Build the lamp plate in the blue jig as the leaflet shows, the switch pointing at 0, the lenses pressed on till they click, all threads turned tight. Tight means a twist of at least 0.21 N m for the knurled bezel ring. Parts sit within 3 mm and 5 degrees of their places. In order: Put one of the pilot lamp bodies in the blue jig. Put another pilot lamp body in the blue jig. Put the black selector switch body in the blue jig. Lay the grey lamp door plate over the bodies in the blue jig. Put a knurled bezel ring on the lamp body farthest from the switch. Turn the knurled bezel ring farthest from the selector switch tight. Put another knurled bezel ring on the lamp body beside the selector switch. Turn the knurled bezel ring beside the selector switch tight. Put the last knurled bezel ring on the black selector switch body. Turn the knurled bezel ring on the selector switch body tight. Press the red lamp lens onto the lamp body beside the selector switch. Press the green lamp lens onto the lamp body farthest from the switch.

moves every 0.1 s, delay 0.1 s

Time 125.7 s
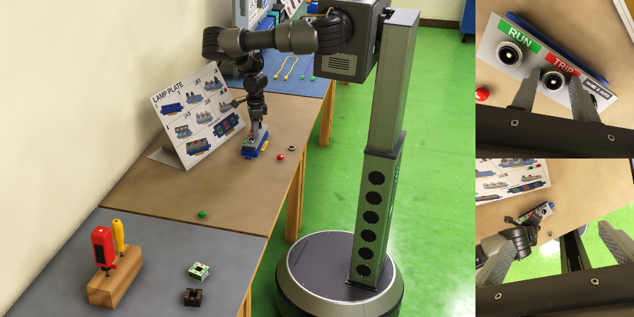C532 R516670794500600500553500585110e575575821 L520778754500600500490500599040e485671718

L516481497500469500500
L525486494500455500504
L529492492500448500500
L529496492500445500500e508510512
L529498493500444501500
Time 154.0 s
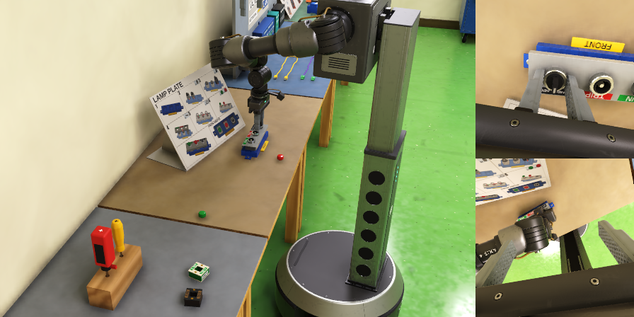C532 R516670794500600500553500585110e575575821 L524779768500600500445501416029e491683724

L500500500500550500500e500486509
L500500500500551500500
L500500500500551500500
L500500500500552500500
L500500500500552500500
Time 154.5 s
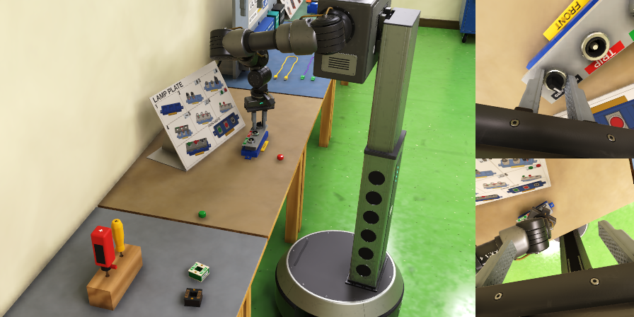C532 R516670794500600500553500585110e575575821 L524779768501600500400501490029e491677728

L500500500500551500500
L500500500500551501500e503486511
L499500500500550501500
L499500500500551500500e501494504
L499500501500551500500
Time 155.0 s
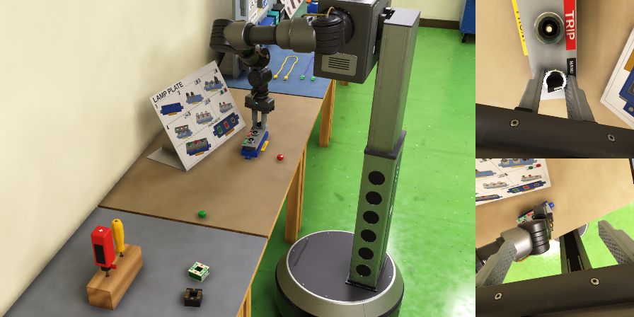C532 R517669794500600500553500585110e575575821 L525779768500600500430500571029e492671732

L499500501500541500500
L499500501500523500500
L499500501
hold
hold
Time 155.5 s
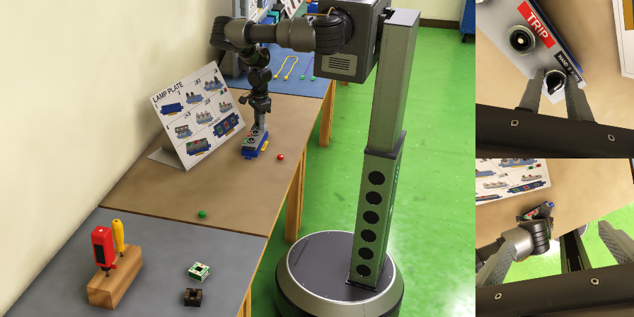C532 R516669794500600500553500585110e575575821 L525779768501600500460501592029e493670734

L499500501501511501500e498508494
L499500501501522501500
L499500501500528500500
L499500501500527500500
L500500502500518500500
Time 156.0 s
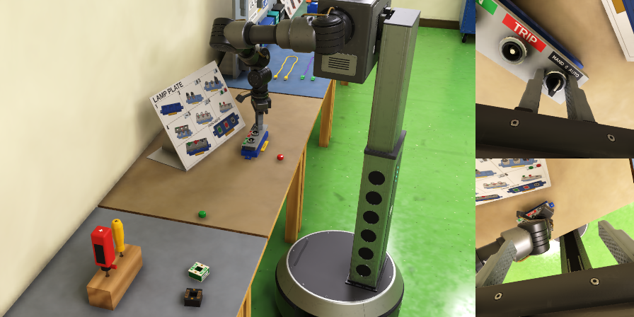C532 R516669794500600500553500585110e575575821 L524779768500600500492500600029e493670733

hold
hold
hold
L500500501501501500511
hold
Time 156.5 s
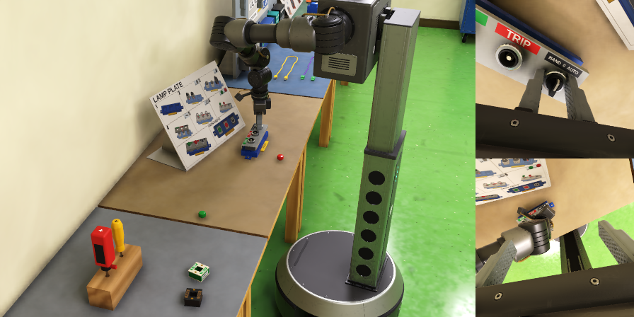C532 R516669794500600500553500585110e575575821 L524779768500600500498500600033e493670734

L500500501500500500500
hold
L500495500
L500486499
L501478497
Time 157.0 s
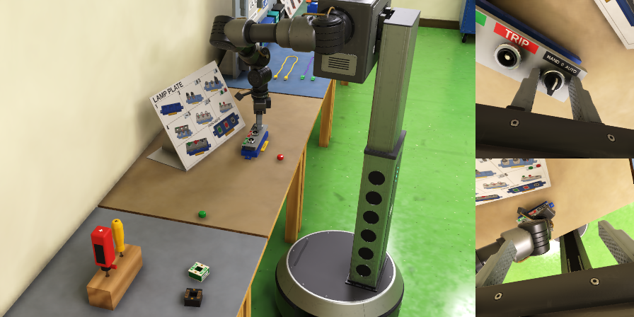C532 R516670794500600500553500585110e575575821 L524777768500600500499500600040e492668734

L504474492
L510477480
L516483463
L521491451
L523496446e491509482
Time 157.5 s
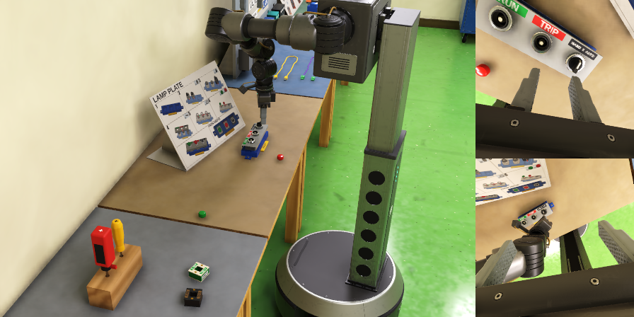C532 R516670794500600500553500585110e575575821 L530767755500600500499500600040e489661728

L524502445e492525478
L524509446e495536478
L522519452e498549474
L518530460e502553472
L513535472e505547474
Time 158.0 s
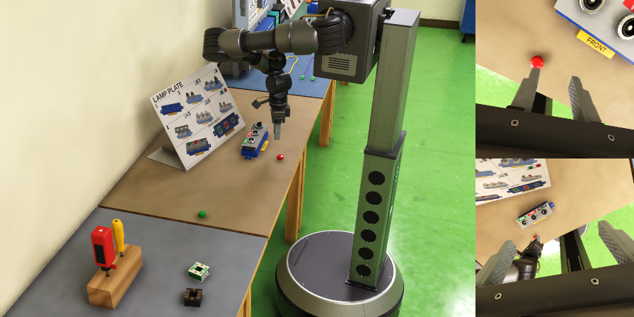C532 R516669794500600500553500585110e575575821 L542774730500600500498500600040e487680716

L506531485e505535478
L502521494e504524483
Le502511491
hold
L500500501
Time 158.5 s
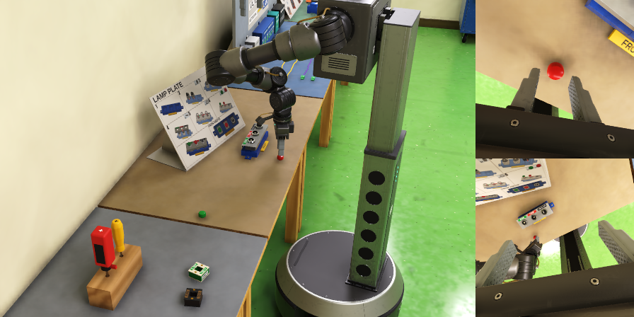C532 R516669794500600500553500585110e575575821 L543783726500600500498500600040e488691709

hold
hold
L500508500
L500516500e504517485
L500518500e505521481
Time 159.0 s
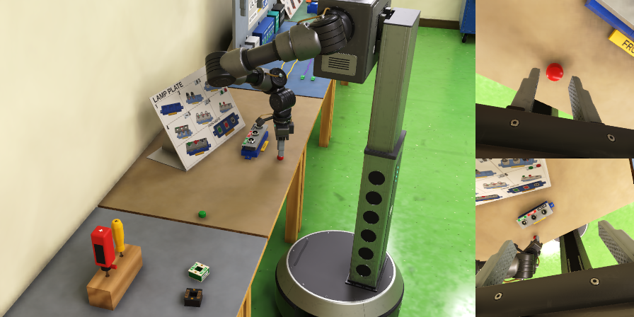C532 R516670794500600500553500585110e575575821 L543786726500600500498500600040e489694706

L500514499e505518483
L500508500
hold
hold
L501500500500500500460
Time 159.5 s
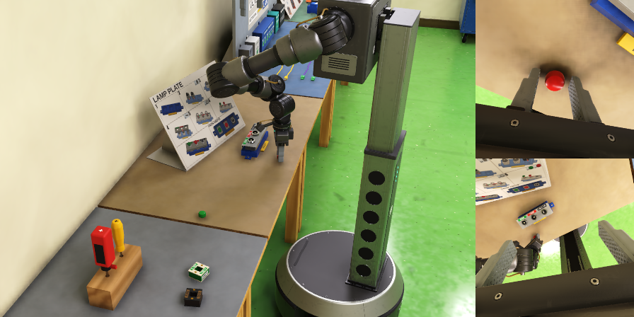C532 R516670794500600500553500585110e575575821 L543790726500600500498500600040e491699702

hold
hold
hold
hold
hold
L499486501
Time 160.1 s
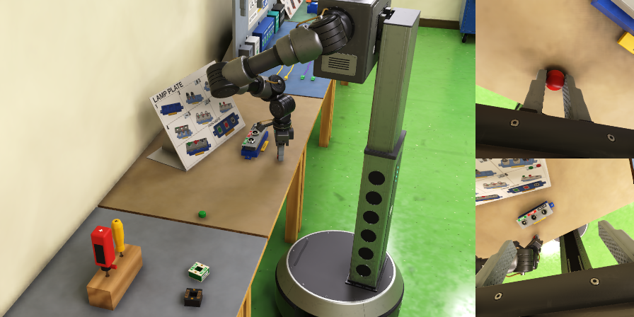C532 R516670794500600500553500585110e575575821 L544790726500600500498500600023e491699702

L497472503
L490458511
L480453520
L468461532
L459477541
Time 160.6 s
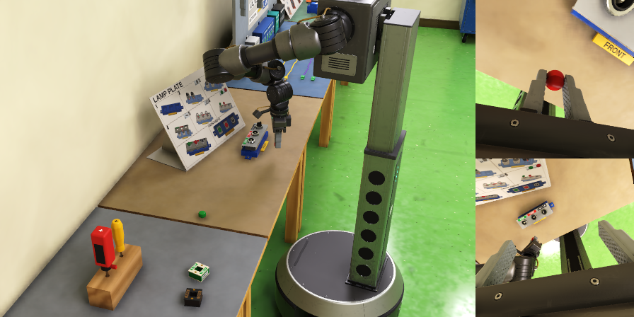C532 R516669794500600500553500585110e575575821 L538773732500600500499500600023e485681708

L453491546e493473500
L454499545
L464504536
L476507525
L488505513
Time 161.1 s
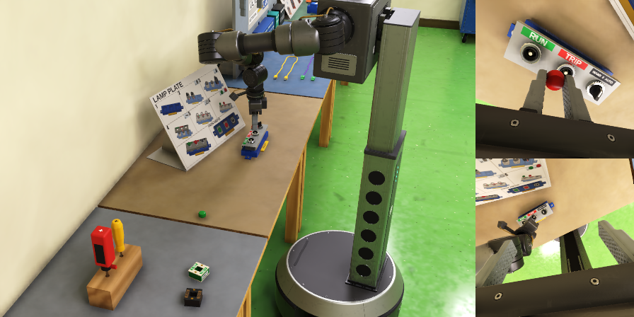C532 R516670794500600500553500585110e575575821 L517771752501600499498501600023e483674710

L496502504
hold
hold
hold
L503501500
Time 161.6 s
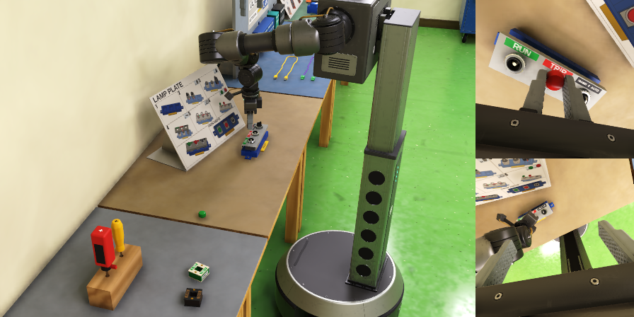C532 R516669794500600500553500585110e575575821 L515772754500600500498500600023e483674710

L507501500
L510502499
L511502499
L510504499
L507505500
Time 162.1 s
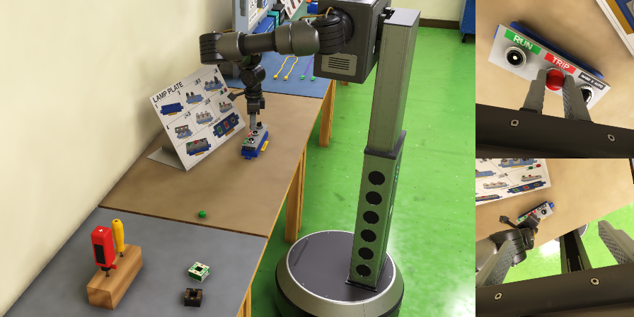C532 R516670794500600500553500585110e575575821 L519772753500600500498500600023e484676712

L503506500
L501506500
L500507500
L500507500
hold
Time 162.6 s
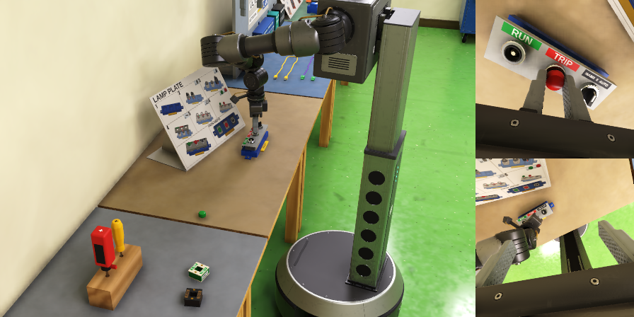C532 R516670794500600500553500585110e575575821 L520776753500600500498500600023e485679712

hold
hold
L500503500
L500506500
L500508500
L500511500
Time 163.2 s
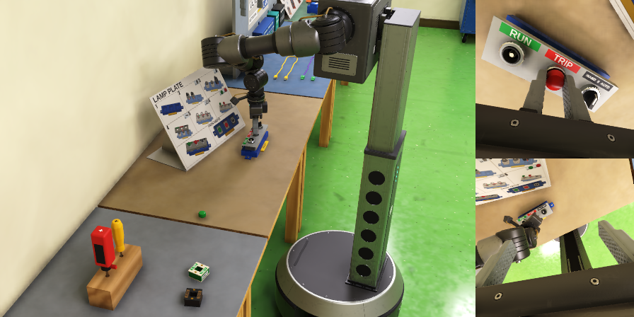C532 R517669794500600500553500585110e575575821 L520777753500600500499500600023e485679712

hold
L500510500
L500506500
L500501500
L500499500
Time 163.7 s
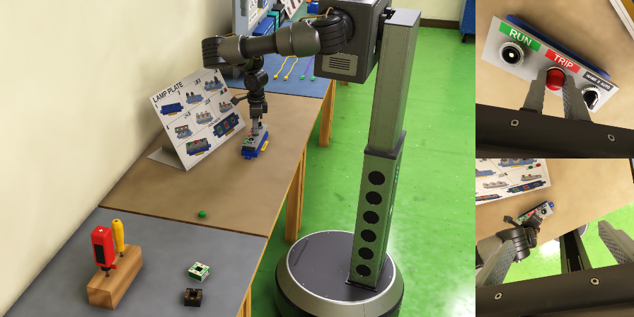C532 R516670794500600500553500585110e575575821 L520777753500600500499500600023e485679712

L500497500
hold
hold
hold
hold
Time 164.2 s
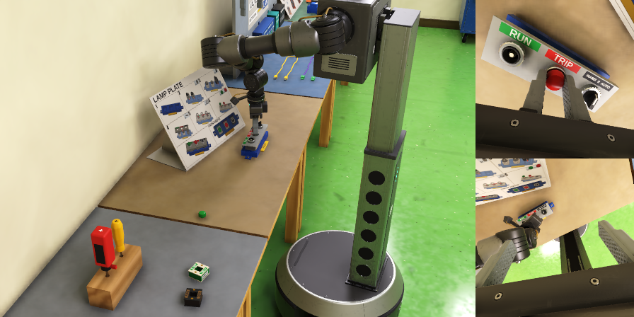C532 R516669794500600500553500585110e575575821 L520776753500600500498500600023e485679712

L500500500
L500500500500500500512
L500500500
hold
hold
L500499499
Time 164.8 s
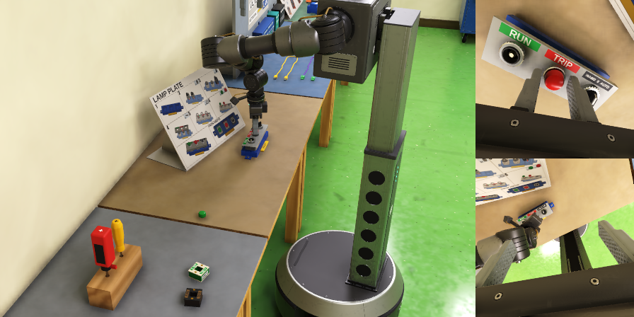C532 R516669794500600500553500585110e575575821 L520776753500600500498500600035e485679712

L500490498
L498480494500498500504
L491478478500493500500
L483482460500487500500
L478489446500482500500
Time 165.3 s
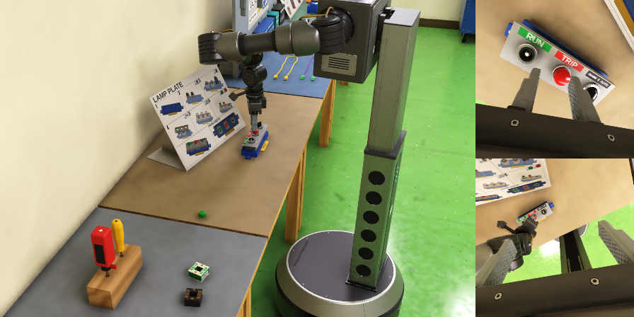C532 R517670795500600500553501585110e575575821 L517768745500600500489500599039e481673703

L476494441500480500500
L476498440500480500500e495491430
L476499441500480500500
L476500442500480500500
L476500442499480499500
